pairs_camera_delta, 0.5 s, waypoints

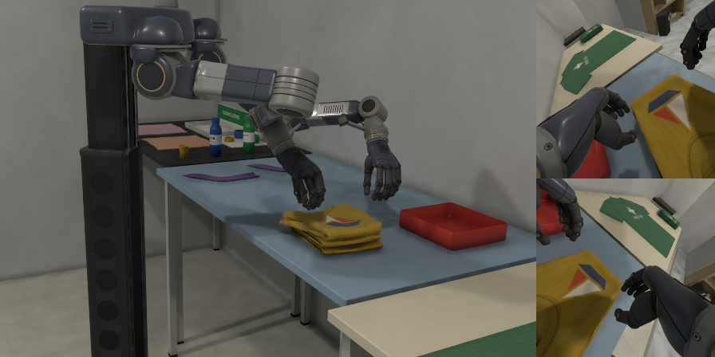R 101 55 1533, 8 94 34, 69 19 -70, 36, tips 15 22 124, 21 72 126, 4 73 125, -12 73 121, -28 75 109. L 274 38 1619, -19 97 18, -33 -23 91, 36, tips 15 -22 124, 21 -73 125, 4 -72 125, -12 -73 122, -28 -75 109. Base. Camera 564, 2 -97 -25

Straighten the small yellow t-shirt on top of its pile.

R: position x=-40 y=-3 z=+40 rotation rx=+0.0 ry=+5.2 rz=+1.8 grip=+1 thumb thumb_x=+0 thumb_y=-1 thumb_z=+0 index index_x=+0 index_y=+0 index_z=+0 middle middle_x=+0 middle_y=-1 middle_z=+0 ring ring_x=+0 ring_y=+0 ring_z=+0 little little_x=+0 little_y=+0 little_z=+0 | L: position x=-7 y=-8 z=+57 rotation rx=+0.9 ry=-2.7 rz=-1.5 grip=+1 thumb thumb_x=+0 thumb_y=+0 thumb_z=+0 index index_x=+0 index_y=+0 index_z=+0 middle middle_x=+0 middle_y=+0 middle_z=+0 ring ring_x=+0 ring_y=+0 ring_z=+0 little little_x=+0 little_y=+0 little_z=+0 | base forward=+0 left=+0 turn_left=+0.0
